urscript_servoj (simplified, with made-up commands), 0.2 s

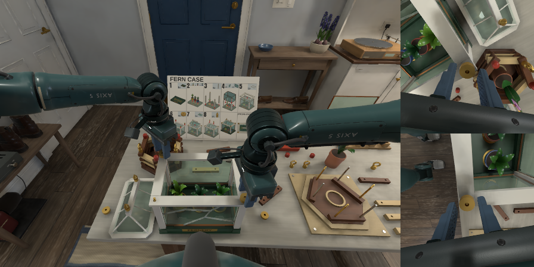R joints 92 38 -103 122 -94 80 166, 352 -114 215, -1 0 -100, 99 14 -1, 34. L joints 95 27 -107 86 -84 77 -166, 501 117 214, -2 1 -100, 70 72 0, 34. Torso joints 499. Base. Head 0 42. Camera 113 0 634, 74 0 -67, 0 -100 0
right: servoj([1.6056, 0.6627, -1.7897, 2.1303, -1.6391, 1.3935, 2.8950])
right: rq_move(177)
left: servoj([1.6611, 0.4658, -1.8684, 1.5067, -1.4622, 1.3430, -2.8972])
left: rq_move(175)
set_torso([0.499])
set_base([0.000, 0.000, 0.0000])
set_head([-0.0002, 0.7319])

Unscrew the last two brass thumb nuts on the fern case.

right: servoj([1.5856, 0.6607, -1.8040, 2.1298, -1.6747, 1.3779, 2.9222])
left: servoj([1.6438, 0.4608, -1.8734, 1.4964, -1.4746, 1.3295, -2.9162])
set_base([0.000, 0.000, -0.0001])
set_head([0.0013, 0.7318])
